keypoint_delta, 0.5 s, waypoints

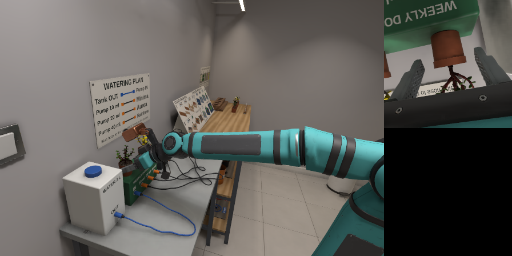R -211 413 656, -81 54 25, -29 0 -96, 76. Camera 1420, 2 35 94, 100 -6 0

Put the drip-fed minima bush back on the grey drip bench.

R479510507499499500499499500
